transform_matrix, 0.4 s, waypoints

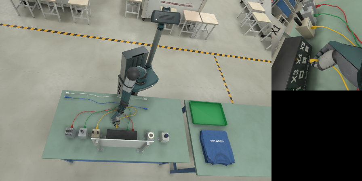R 346 -381 882, 82 -17 -54, -49 -70 -52, 1, tips 15 35 124, 16 58 125, 6 46 62. Base. Camera 704 -592 2248, -39 35 -85, 48 87 14
matrix: 0.293 -0.488 0.822 0.346 -0.693 -0.701 -0.169 -0.381 0.659 -0.520 -0.543 0.882; gripper: 0.001; thumb: 0.015 0.035 0.124; index: 0.016 0.058 0.125; middle: 0.006 0.046 0.062
base: 0.000 0.000 0.000

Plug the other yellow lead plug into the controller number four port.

matrix: 0.339 -0.516 0.786 0.349 -0.745 -0.658 -0.111 -0.384 0.575 -0.548 -0.608 0.880; gripper: 0.000; thumb: 0.018 0.051 0.118; index: 0.019 0.042 0.118
